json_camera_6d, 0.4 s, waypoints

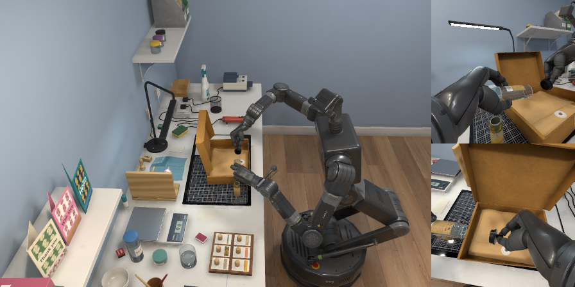R 123 24 2010, 8 98 15, -94 2 34, 0, tips 16 40 124, 17 51 126, 6 45 64, -10 43 57, -21 42 52. L 115 136 1863, -32 -3 95, 78 56 28, 31, tips 16 -23 124, 25 -69 125, 7 -69 125, -10 -43 56, -22 -42 51. Base. Camera 1436, -5 -78 -63
{"right": {"position": [0.123, 0.024, 2.010], "rotation": [-0.329, 0.172, -0.928, -0.941, 0.023, 0.338], "gripper": 0.000, "thumb": [0.016, 0.040, 0.124], "index": [0.017, 0.051, 0.126], "middle": [0.006, 0.045, 0.064], "ring": [-0.010, 0.043, 0.057], "little": [-0.021, 0.042, 0.052]}, "left": {"position": [0.115, 0.136, 1.863], "rotation": [0.541, -0.826, 0.155, 0.777, 0.562, 0.283], "gripper": 0.031, "thumb": [0.016, -0.023, 0.124], "index": [0.025, -0.069, 0.125], "middle": [0.007, -0.069, 0.125], "ring": [-0.010, -0.043, 0.056], "little": [-0.022, -0.042, 0.051]}, "base": [0.000, 0.000, 0.000]}

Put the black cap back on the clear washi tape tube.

{"right": {"position": [0.121, 0.042, 1.993], "rotation": [-0.329, 0.179, -0.927, -0.941, 0.020, 0.337], "gripper": 0.000, "thumb": [0.018, 0.048, 0.121], "index": [0.018, 0.047, 0.124], "middle": [0.006, 0.045, 0.064], "ring": [-0.010, 0.043, 0.057], "little": [-0.021, 0.042, 0.052]}, "left": {"position": [0.118, 0.134, 1.906], "rotation": [0.517, -0.852, -0.083, 0.792, 0.440, 0.424], "gripper": 0.016, "thumb": [0.020, -0.061, 0.109], "index": [0.022, -0.050, 0.119], "middle": [0.006, -0.050, 0.118], "ring": [-0.011, -0.043, 0.056], "little": [-0.022, -0.042, 0.051]}, "base": [0.000, 0.000, 0.000]}
